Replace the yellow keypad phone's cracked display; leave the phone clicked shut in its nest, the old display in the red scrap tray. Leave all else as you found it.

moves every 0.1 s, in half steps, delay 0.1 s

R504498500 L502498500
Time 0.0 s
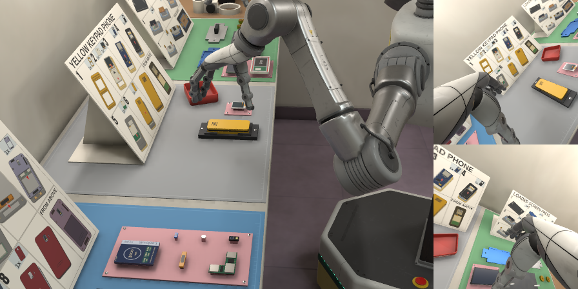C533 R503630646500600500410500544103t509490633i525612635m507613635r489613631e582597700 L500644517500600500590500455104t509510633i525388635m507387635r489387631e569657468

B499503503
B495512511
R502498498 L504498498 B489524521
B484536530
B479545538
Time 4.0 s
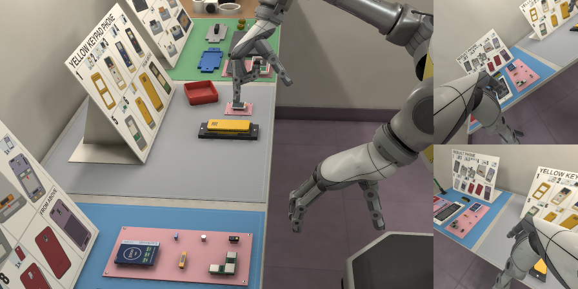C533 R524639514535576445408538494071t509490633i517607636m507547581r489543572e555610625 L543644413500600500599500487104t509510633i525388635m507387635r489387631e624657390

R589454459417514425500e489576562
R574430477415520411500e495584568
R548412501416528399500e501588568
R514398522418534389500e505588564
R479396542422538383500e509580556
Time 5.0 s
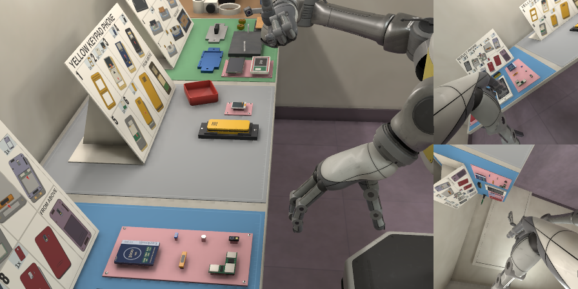C533 R516600527447439441524556421071t509490633i517607636m507547581r489543572e560641656 L543644413500600500599500487104t509510633i525388635m507387635r489387631e624657390

R427582587458540381500e517550532
R447612583466540385500e520542530
R471624578472540396500e520532528
R493632574480540404500e520526526
R511628568485538414500e518520522
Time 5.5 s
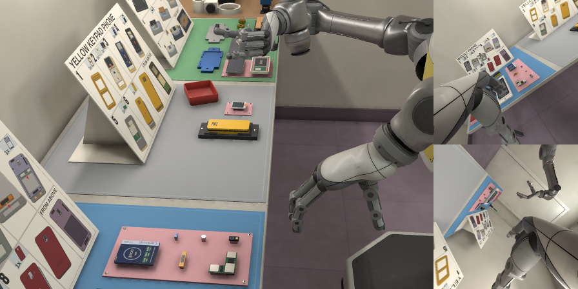C533 R501632550402510480520501402071t509490633i517607636m507547581r489543572e566651664 L543644413500600500599500487104t509510633i525388635m507387635r489387631e624657390

R525618560491536424500e516516518
R533604553495532436500e512510512
R537588545499526446500e510508510
R535568539501522458500e510506510
R528548528502516470500e506500506
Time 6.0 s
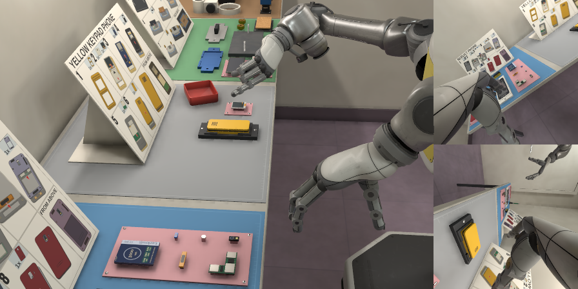C533 R509661564420560503491493401071t509490633i517607636m507547581r489543572e571655669 L543644413500600500599500487104t509510633i525388635m507387635r489387631e624657390

R518526516502510482500e500498500
R510510508
hold
hold
hold
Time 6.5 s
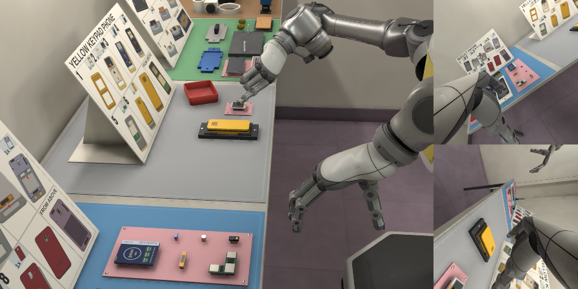C533 R512665567426567507486495401071t509490633i517607636m507547581r489543572e571655670 L543644413500600500599500487104t509510633i525388635m507387635r489387631e624657390

hold
hold
hold
R504498502
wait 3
R502498500 Li499500500m500503500
Li497500500m499521497r499514501
Li494500500m499551481r498542493
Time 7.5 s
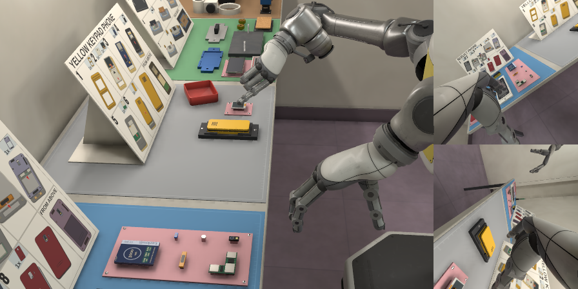C533 R512665567426567507486495401071t509490633i517607636m507547581r489543572e571655669 L543644413500600500599500487102t509510633i524387635m506395635r488391632e624657390

Li493500500m500558455r500564464
Lm501538452r501549446
Lm501513468r502523455
Lm501501489
Lm500500496r501501493
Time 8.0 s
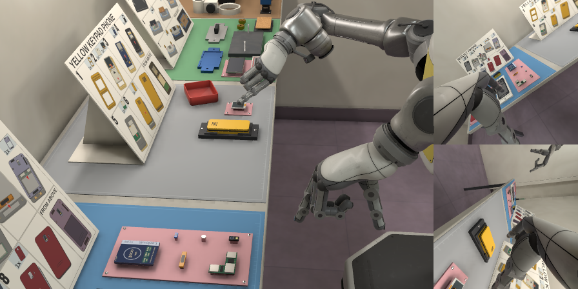C533 R512665567426567507486495401071t509490633i517607636m507547581r489543572e571655669 L543644413500600500599500487073t509510633i517389635m507453582r489457576e624657390

Rt501503501i500502500 Lt500497500i499501500r500500495
R502502500t501506501i500499500 L496500520500506500500t501494501i500504501
R502506496t502509501i500495500 L487504548500516500500t502492500i500507500
R500510496t502510500i500491500 L479506574500526498500t502491500i500507499
R500510494t502510500i500490500 L473508590502532498500t502490500i500507499
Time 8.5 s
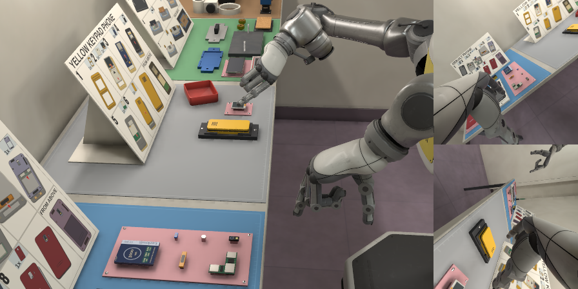C533 R512666566426567507486495401058t510500634i517602636m507547581r489543572e570656669 L540645422501600500597499476059t510501634i517399636m506453580r489457571e621654390

R502510494t502509500i500490500 L470510598502536500500t502490498i500507499
R502510494t500501500i500499500 L470510600504536500500t502490494i500509496
R502510494t500513500i500487500m500500498r500501498 L468510600504536500500t503490492i500510493
R502510494t500501500i500499500m500500499r500501500 L468510600504536500500t502491491i500509490
R500510494t501502500i500498500 L470510600504534500500t501495495i499504495
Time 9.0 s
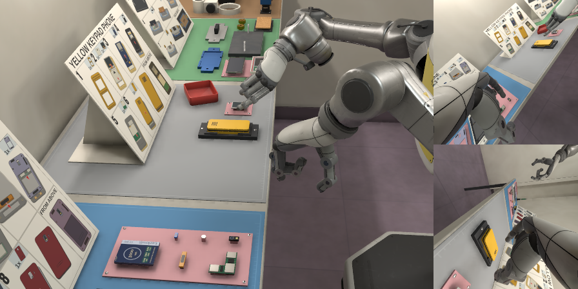C533 R512669564426567507486495401039t512512634i517588636m507547579r489544570e569659667 L531648449504600500584497445034t514484625i517414628m506453580r489457571e615637393

R500510494i500503499m500500501r500500501 L470510600504534500500t501497497i500504496
R502510496t500501500 L470510600504536500500i500503498
R502508496 L470508598504536500500e477346580
R502506498 L468508598504534502500t499498503i500503500
L466512597506534502500t499502502i500500499
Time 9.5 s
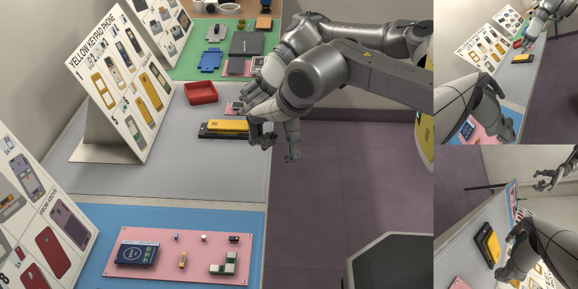C533 R511672562426566507486495401042t512511634i517591635m507547580r489544571e568662665 L522651475506600500561496421029t514481623i516419624m506453580r489457571e608600410

L466512599506534500500t500499499i500499500e423448575
L468510600504536500500i500499500e411482561
R502498500 L468512602504536500500e405506555
L468512600504534500500e405522553
L468510600504534500500e407522563
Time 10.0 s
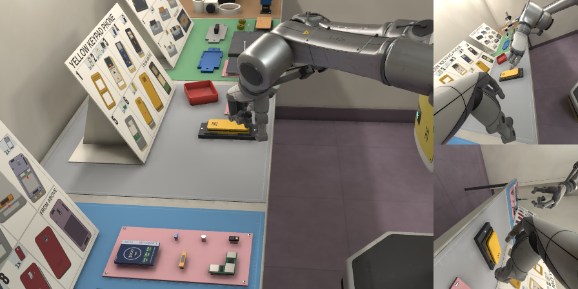C533 R511672562426567508486495401041t512511634i517591635m507547580r489544571e568662665 L512655502507600499532497405028t515480622i517419624m506453580r489457571e585594428

L470510600504536500500e409526569
L477510586504532500500e411562541
L487506548504516500500e438570507
L496502512504504500500e474540496
R504496498500500500500
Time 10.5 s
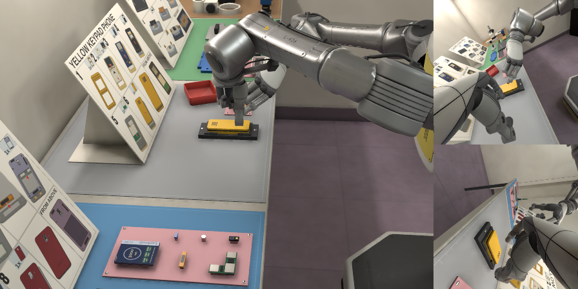C533 R511672562426567507486495401041t512511634i517591635m507547580r489544571e568662665 L507657519508600499511499401028t515480622i517419624m506453580r489457571e568605436

hold
hold
hold
L502498500
hold
hold
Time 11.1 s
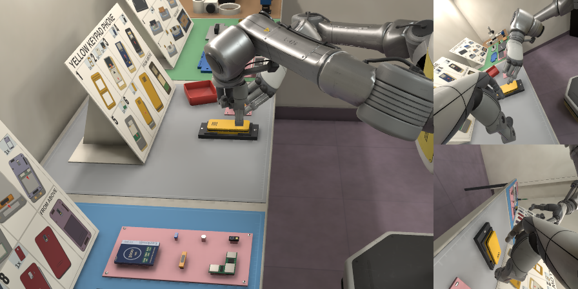C533 R511672562426567507486495401041t512511634i517591635m507547580r489544571e568662665 L507657519508600500511499401028t515480622i517419624m506453580r489457571e568605436

hold
L504496500
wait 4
L502496498
L504492492498498502500
L504486486498498504500
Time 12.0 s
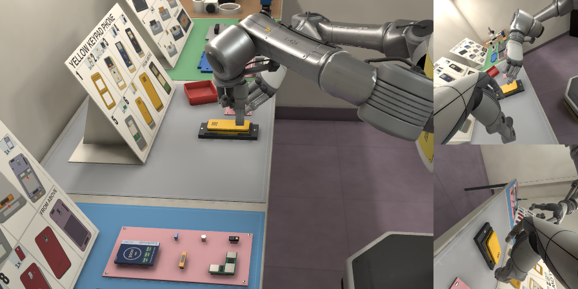C533 R511672562426567507486495401041t512511634i517591635m507547580r489544571e568662665 L507656519507600500511499401028t515480622i517419624m506453580r489457571e569605435

L504480480496498504500
L506476472494496506500e520480494
L509470464494494508500e528474490
L511462458494492508500e532476485
L511460452492492508500e534476485
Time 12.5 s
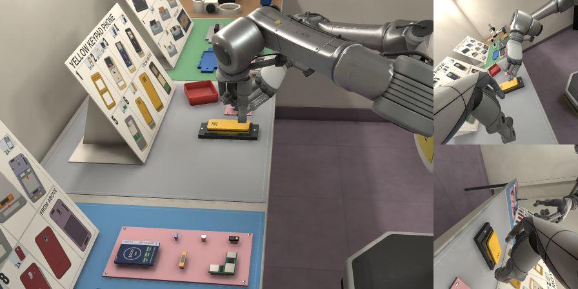C533 R511672562426567507486495401041t512511634i517591635m507547580r489544571e568662665 L508650511502600496516496401028t515480622i517419624m506453580r489457571e576600431

L513458446492492510500e540476481
L517456442492490510500e546480477
L523454436492490510500e550482473
L525454432494488510500e554486469
L529456430496488508500e559492467
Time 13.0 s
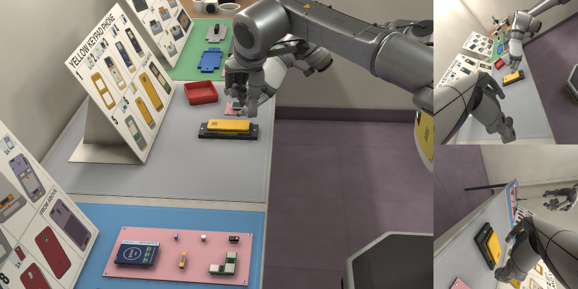C533 R511672562426567507486495401041t512511634i517591635m507547580r489544571e568662665 L512639494493599489525491404028t515480622i517419624m506453580r489457571e591595423

L533460431498488508500e559500465
L535464433498488508500e559506463
L537470433500488506500e555514461
L539478439504490506500e551524461
L539486445504492504500e545532461
